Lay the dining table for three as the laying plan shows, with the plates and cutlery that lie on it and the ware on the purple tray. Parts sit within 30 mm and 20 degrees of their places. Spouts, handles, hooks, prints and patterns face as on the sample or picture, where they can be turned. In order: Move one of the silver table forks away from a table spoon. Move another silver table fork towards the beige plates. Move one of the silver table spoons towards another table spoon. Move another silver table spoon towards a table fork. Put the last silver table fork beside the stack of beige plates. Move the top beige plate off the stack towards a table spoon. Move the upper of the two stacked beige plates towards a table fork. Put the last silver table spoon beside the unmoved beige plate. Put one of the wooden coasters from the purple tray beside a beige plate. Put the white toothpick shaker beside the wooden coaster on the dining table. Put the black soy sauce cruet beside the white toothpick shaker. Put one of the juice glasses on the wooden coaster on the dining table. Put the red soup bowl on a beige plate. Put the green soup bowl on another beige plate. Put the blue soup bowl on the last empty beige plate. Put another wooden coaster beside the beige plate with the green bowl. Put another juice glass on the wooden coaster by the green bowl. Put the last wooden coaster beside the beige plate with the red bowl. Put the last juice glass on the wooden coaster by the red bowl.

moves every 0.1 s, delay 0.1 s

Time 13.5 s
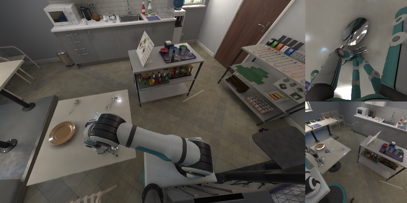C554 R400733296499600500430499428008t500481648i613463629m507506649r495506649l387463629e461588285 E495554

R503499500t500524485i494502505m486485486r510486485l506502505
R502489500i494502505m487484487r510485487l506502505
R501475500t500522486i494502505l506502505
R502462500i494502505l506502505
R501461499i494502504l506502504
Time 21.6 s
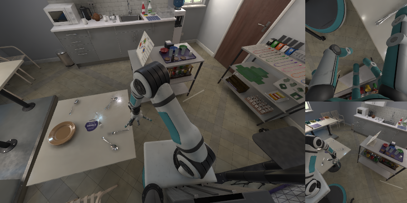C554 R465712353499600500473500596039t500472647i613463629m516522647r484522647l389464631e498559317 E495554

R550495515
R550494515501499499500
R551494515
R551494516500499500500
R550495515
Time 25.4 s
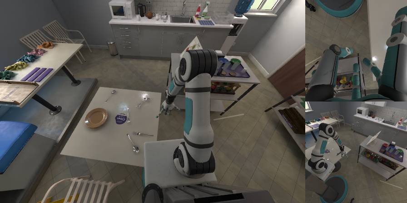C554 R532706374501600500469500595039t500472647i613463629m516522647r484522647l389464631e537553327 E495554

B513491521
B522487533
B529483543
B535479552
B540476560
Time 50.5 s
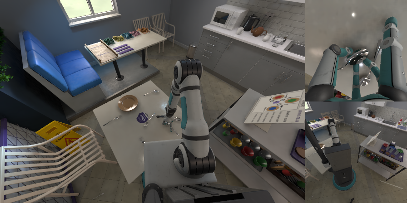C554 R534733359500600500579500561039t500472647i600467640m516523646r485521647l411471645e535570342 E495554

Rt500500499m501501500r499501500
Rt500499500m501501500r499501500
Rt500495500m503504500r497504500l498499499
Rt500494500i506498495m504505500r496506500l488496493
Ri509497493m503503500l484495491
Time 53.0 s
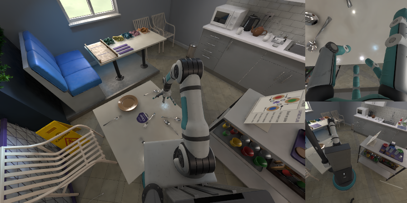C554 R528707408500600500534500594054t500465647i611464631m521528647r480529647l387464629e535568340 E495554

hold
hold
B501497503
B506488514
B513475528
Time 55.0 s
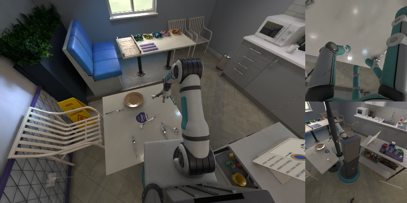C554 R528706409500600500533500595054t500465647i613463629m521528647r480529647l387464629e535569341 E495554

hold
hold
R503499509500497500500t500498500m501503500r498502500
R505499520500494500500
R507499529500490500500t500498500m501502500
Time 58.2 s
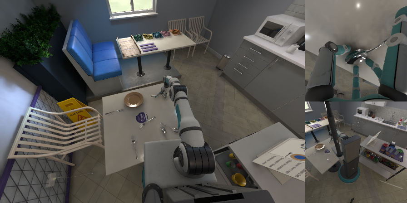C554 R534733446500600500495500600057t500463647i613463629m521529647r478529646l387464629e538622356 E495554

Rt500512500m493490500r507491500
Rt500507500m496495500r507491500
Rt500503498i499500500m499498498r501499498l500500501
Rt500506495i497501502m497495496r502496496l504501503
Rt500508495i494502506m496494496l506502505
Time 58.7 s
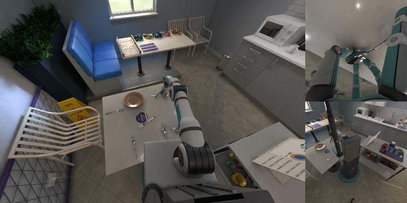C554 R534733446499600500495500600038t500472648i613463629m516522648r485521648l387463629e538622356 E495554

Rt500507497i494502505l508503507
R501496498i494502504m497495498l506502505
R501487498i495502504l504501503
R501473499i494502504
R501462498i494502504m498494498
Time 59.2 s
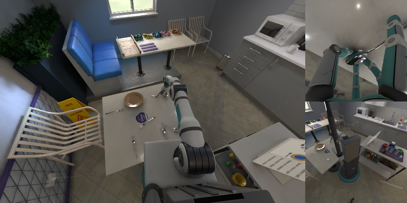C554 R534732445499600500495500600038t500473646i602466638m516522646r485521646l398467639e538619355 E495554

R500461498
R500469499i496502502l501500501
R501480499
R501491499i496501502
Ri495501502
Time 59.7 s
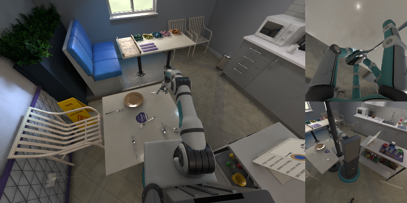C554 R534715445500600500495500600038t500473647i595469642m516522647r485521646l400467640e538604355 E495554

hold
Ri496501502
R500492499
R500480498500500499500
R494471491500499499500
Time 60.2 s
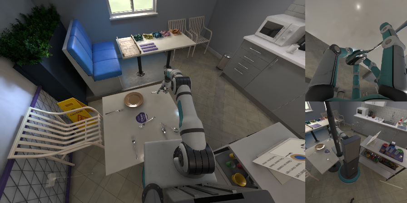C554 R534715445500600500495500600038t500473647i590471645m516522647r485521646l402468641e538603354 E495554

R484470479
R475477468500498500500
R469488462500497500500
R467497459500497500500
R467499459499497500500r501496499
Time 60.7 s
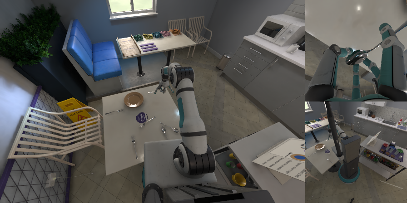C554 R524702433501600501492500600038t500473647i589471645m516522647r485521646l402468641e533583348 E495554

R467499459499498501500
R467499458500498501500
R467499458500497500500
R467498459499497500500
R467499459499497501500
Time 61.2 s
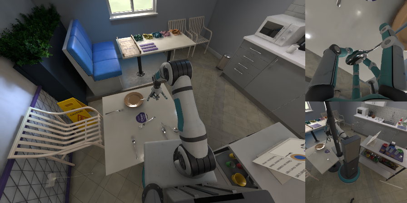C554 R505702410501600501487499599039t500473647i589471645m516522647r484522646l402468641e524569339 E495554

R467499459499497501500
R467499459500498500500
R467498459500498500500
R468499459499497500500
R468499459499497501500
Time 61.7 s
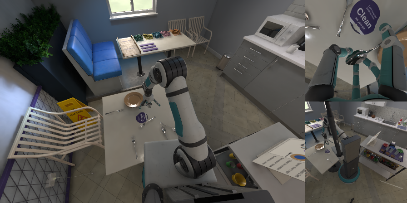C554 R487702388501600501482500598038t500473647i589471645m516522647r484522646l402468641e514560329 E495554

R467499459500497501500
R467499459500497500500
R467498459500497500500
R468499459499497501500
R468499459499498501500
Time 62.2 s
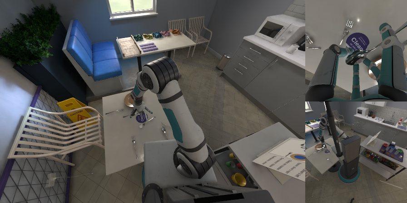C554 R468702366501600501476500597038t500473647i589471645m516522647r484521646l402468641e504556318 E495554

R467498459500498501500
R467499459500497501500
R467499459500497500500
R468501460499497500500
R468504460499497501500
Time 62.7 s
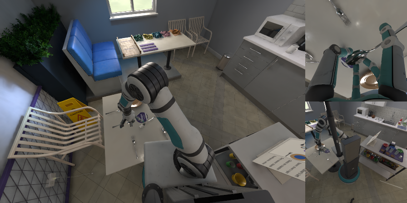C554 R450702343501600501472500596038t500473647i589471645m516522647r484521646l402468641e494555307 E495554

R472513465
R479526473500499500500
R488536483500499500500
R495541493
R500540498
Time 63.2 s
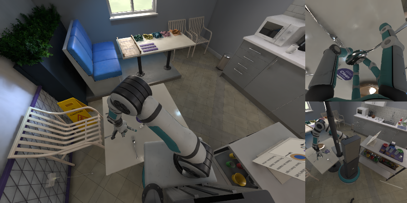C554 R437713327501600500469500595038t500473647i589471645m516522647r484521646l402468641e482563302 E495554

R501538499
R501531499
R501522499
R501511500
hold
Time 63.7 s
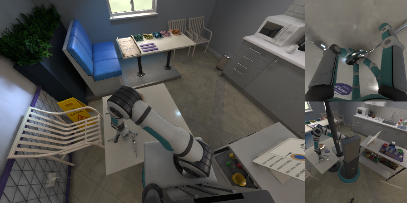C554 R436732327501600500468500595038t500473647i589471645m516522647r484522646l402468641e474577306 E495554

R501500499
hold
hold
Rt500504499m498497499r501498500
Rt500501500m500500501r501500500l499500500
Rt500499500m501500500r500501500
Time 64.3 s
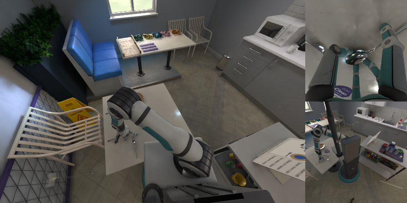C554 R436733327501600500468500595039t500472647i589471645m516522647r484522647l402468641e474578306 E495554

Rm501501500r499501500
Rt500499499
Rt500499499m501501499r499501499l501500501
Rt500495500i502500499m503505500r497504500l500500501
Rt500494500i512496493m504505500r496505500l493498495
Rt500496500i518494489m503504500l490497492
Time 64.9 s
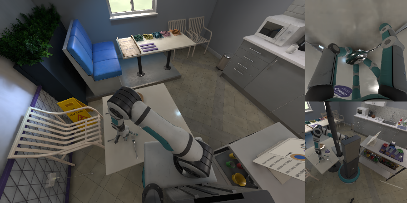C554 R436733327501600500468500595045t500469646i589471645m518525647r483524646l401468641e474578306 E495554

Ri518494488l492497494
Ri512496491
Ri507498494l496499497
Rl495499496
Rl495499496
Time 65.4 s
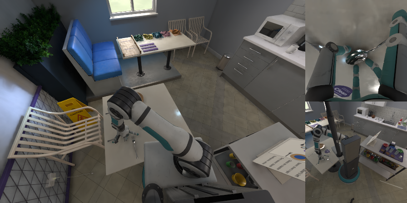C554 R436733327501600500468500595054t500465646i609464632m521528647r480528647l393465635e474578306 E495554

Ri501500499l496499496
Ri501500499
Rl497499497
R501492500t500503500m498497500r502497500l497499497
R501480500t500502499m499498499r501498499l498499497
R505469502500499500500t500505498i496501504m497496498r503496498l501500500
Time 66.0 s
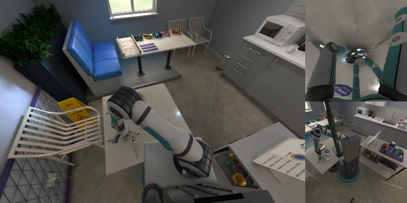C554 R436732327501600500468500595053t500466646i612464629m520528647r480528647l389464631e474577306 E495554

R511461506500498500500t500502500i501500500m499498500r501499500l498499497
R523464513500496500500t500501500i499500500m499499500r501499500l496499497
R536476522500493500500t500503499i498500501m498498499r502497499l498499498
R544486527500491500500t500498501i502499498m501501501r499501501l496499496
R546488529500491500500t500501500i503499497m499499500r501499500l498499498
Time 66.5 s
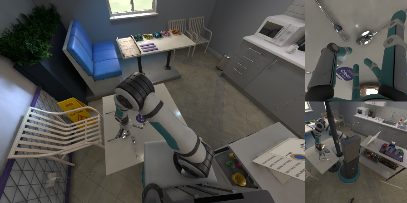C554 R448715335500600500460500592043t500471645i608465634m518524645r483524645l390464632e485563307 E495554

R545488528500491500500t500498501i505499495m501501501r499501501l497499497
R545488528500491499500t500501500i503499497m499499500r501499500l499500499
R545488528500491499500t500499501i504499496m500500501r499501501l499500499
R545488527500491500500i504499496
R539489524501492500500
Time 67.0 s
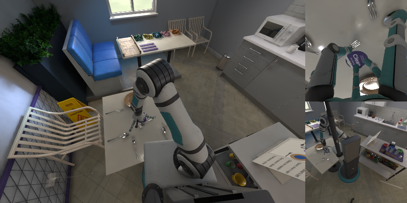C554 R472709350500600500445500584046t500469646i610464632m518525647r482525647l388464629e501556315 E495554

R530492518501494499500
R519495511
R509497504500499499500
hold
hold
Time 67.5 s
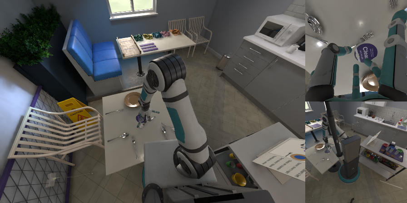C554 R484706358500600500439500579046t500469647i610465632m518525647r482525647l387464629e509553318 E495554

hold
R496508496
R491517492
R486526489500499501500
R483531487
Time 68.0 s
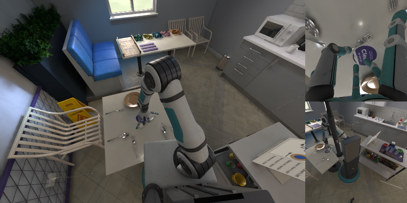C554 R481710356501600500439500579046t500469647i610465632m518525647r482525647l387464629e507556319 E495554

R484535488
R487535490
R493530494
R499523497
R501517499
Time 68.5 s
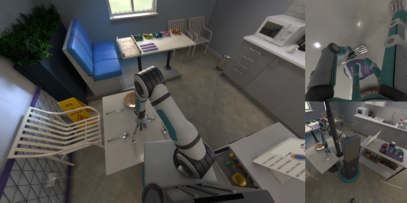C554 R474729351500600500438500579046t500469647i610465632m518525647r482525647l387464629e496569325 E495554

R501512499
R501505499
Rm500501500r500501500
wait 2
Rt500503500i503499497m498497500r502497500
Rt500505500m497496500r503497500
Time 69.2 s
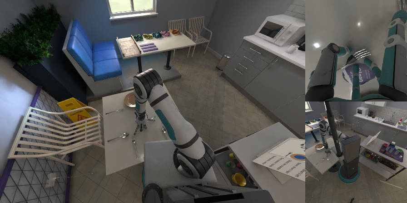C554 R474733351500600500438500579046t500469646i610465632m518525646r481525646l387464629e494574327 E495554

R501501499r503497500
Rt500505500m497496500r503497500
Rt500504500m497496500r503497500
Rt500504500r502497500
Rt500504500m497496500r502497500
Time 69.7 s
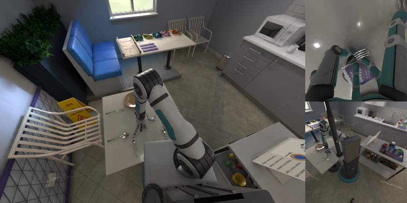C554 R474733351500600500439500579033t500476646i610465632m514519646r485520646l387464629e494574327 E495554

Rt500504500r502497500
Rt500504500m497497500r502497500
Rt500504500m497497500r502497500
Rt500504500m497497500r502497500
Rt500504500m498497500r502497500
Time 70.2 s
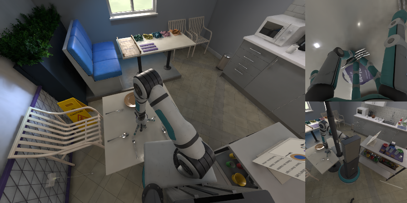C554 R474734351500600500439500579021t500482646i610465632m510514646r488516646l387464629e494574327 E495554

Rt500504500m498496500r502497500
Rt500504500m498496500r502497500
Rt500504500m498496500r502497500
Rt500499500m497496500r503496500
Rm497495500
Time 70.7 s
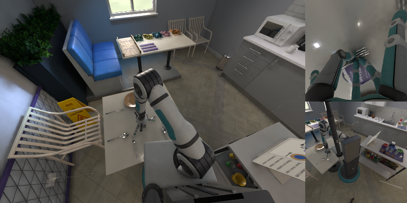C554 R474733351499600500438500579014t500486647i610465632m508512647r491513646l387464629e494574327 E495554

Rm496494499r503496500
Rm496495499r503496500
Rm499499499r503496500
Rr504495501
Rr505494501
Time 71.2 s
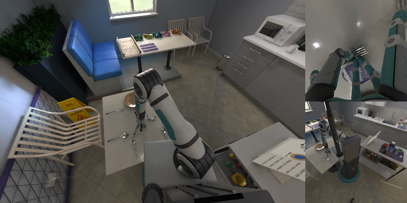C554 R473733351499600500438499579010t500483647i610464632m507509648r494508648l387464629e494573327 E495554

Rt500509495i502499498m494493495r504494495l502500502
Rt500517490i499500501m489487491r507490489l505502505
Rt500523486i496501503m486484487r510486485l506502505
Ri494502505l506502505
R501497499i494502505l506502505
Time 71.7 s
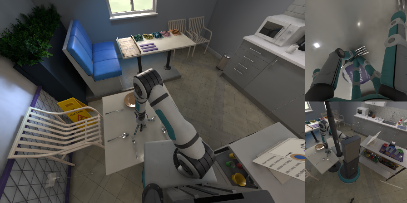C554 R474733351500600500438500579009t500483647i607465634m507508647r495508647l392465634e494574327 E495554

R501487499i494502505m487483487l506502505
R501474499t500520488m488485488r509486489l506502505
R502463499t500516491m490488491r507489492l506502504
R502462499l502501502
R501469499t500517490m489487490r508488491l501500501
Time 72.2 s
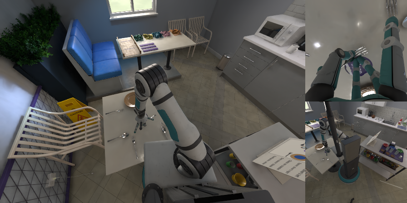C554 R474724351499600500438500579009t500483647i601467640m507508647r495508647l400468640e498565323 E495554

R500481499t500516491m490488491r507489492l502500501
R500492499t500518489m489486489r508487490l501500500
Rt500520488m488485488r509486489
R501499500t500516491m490488491r507489492
hold
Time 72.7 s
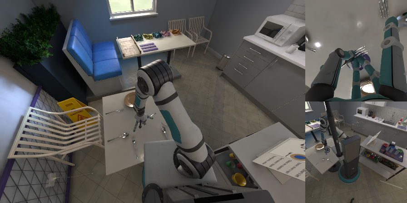C554 R474715351500600500438500579009t500483647i600467640m507508647r495508647l406469644e501559319 E495554

R501492500
R501479501501499499500
R503471509501495499500
R506471523500490500500
R509479536500485500500
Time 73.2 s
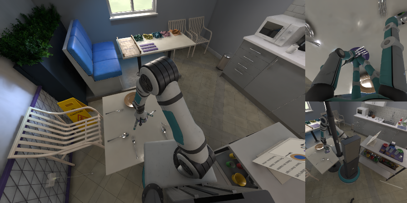C554 R474706354500600501434500575009t500483647i600467640m507508647r495508647l406469644e504554316 E495554

R510490543500482500500t500517490m490487490r508488491
R511497545500482500500t500519489m488485489r509486490l495498496
R511499545500482500500t500521487m487484487r510485488
R511499544500481500500t500522487m487483487
R510499544501481500500
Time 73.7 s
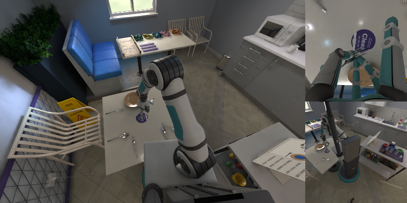C554 R479702378500600500413500549009t500483647i600467640m507508647r495508647l406469644e510557323 E495554

R510499545501481500500
R510499545501481500500
R511498544501481500500
R511498544501481500500
R511498544500482500500
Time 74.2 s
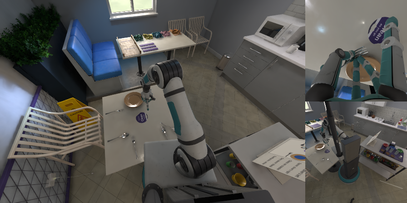C554 R484702400500600500402500518009t500483647i600467640m507508647r495508647l406469644e513567334 E495554

R510499544500482500500
R510500545501481500500
R510501544501481500500
R510510540501483500500
R508524533501486500500
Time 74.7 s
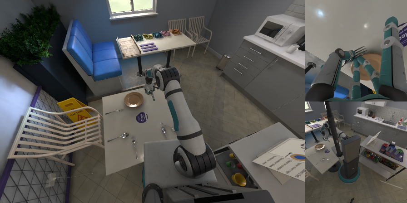C554 R489703428500600499402500480009t500483647i600467640m507508648r495508647l406469644e517583345 E495554

R506535523501491500500
R503541511501496500500
R501543502
R501541499
R501533499501500501500t500520488m488485488r509486489
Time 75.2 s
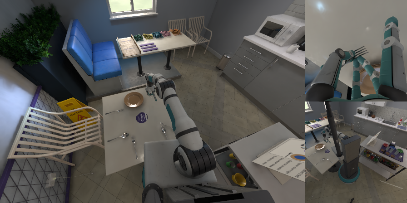C554 R491724436500600499405500468009t500483647i600467640m507508648r495508647l406469644e517608351 E495554

R501523499t500516491i499500501m490488491r507489492
R501513499501500500500
hold
hold
hold
